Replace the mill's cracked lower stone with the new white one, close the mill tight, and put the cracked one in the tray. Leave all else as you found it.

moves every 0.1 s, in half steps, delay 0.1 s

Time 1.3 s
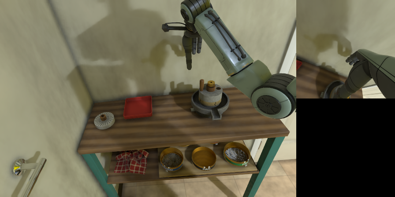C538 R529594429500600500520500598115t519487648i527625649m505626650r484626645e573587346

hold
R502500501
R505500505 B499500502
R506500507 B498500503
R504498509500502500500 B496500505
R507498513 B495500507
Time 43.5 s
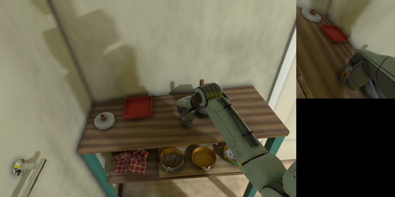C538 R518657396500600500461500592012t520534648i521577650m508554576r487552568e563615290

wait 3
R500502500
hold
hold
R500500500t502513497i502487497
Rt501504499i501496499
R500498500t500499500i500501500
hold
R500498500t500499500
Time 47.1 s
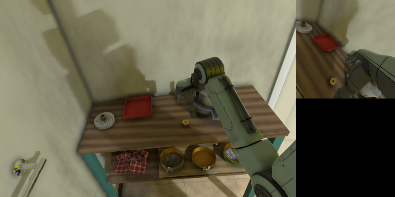C538 R519630397500600500471500596110t520490648i530618651m508621650r487549579e560614298

R521410517499514498500t500510500i501494498m500489500
R531414525499516498500t500511500i501493499m500489500
R543432532500516500500t500511500i500492500m500489500
R556456541498516501500t500511500i500490500m500489500
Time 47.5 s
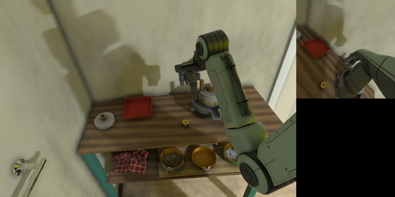C538 R524611401500600501481499598085t520504649i531610650m508607650r487549579e556612310

R566480549498514499500t500511500i500490500m500490500
R574498555499512498500t500509500i500490500m500495500
R577508556502514499500t500503500i500495500m500497500
R571512552502516499500t500498500i499500500m500499500
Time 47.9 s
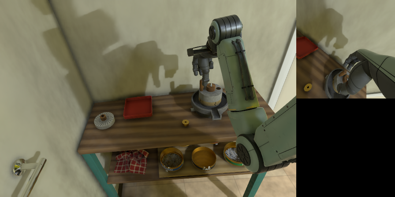C538 R540608412500600500492500600061t520516649i531597650m508596650r487549579e557609320

R554516540501512498500t500503500i500498500m500496500
R536518526t499500500i500498500m500499500
R518512514t500502500i500499500m500499500
Rt500501500i500499500m500501500
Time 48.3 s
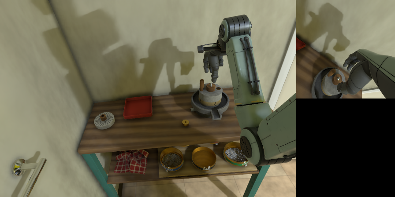C538 R551611420500600500499500600059t519516649i531595650m508594650r487549579e561608324

hold
R498500499500500500500
R498504499t500501500i500499500m500498500
R498518501t500505500i500495500m500495500
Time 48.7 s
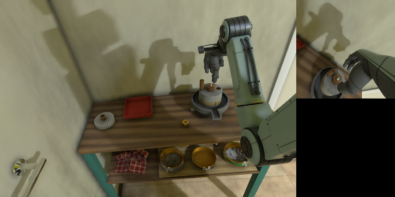C538 R551612420500600500499500600058t520517649i531595650m508594650r487549579e561608324

R498536501
R499552498t500505500i500495500m500495500
R499558496t500504500i500495500m500495500
R499550498t500504500i500495500m500495500
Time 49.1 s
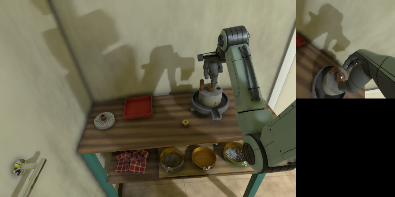C538 R550620420500600500499500600047t520522649i531589650m508588650r487549579e561610319

R500538500t500504500i500495500m500495500
R500520500t500504500i500495500m500495500
Rt500504500i500495500m500495500
Rt500505500i500495500m501500500
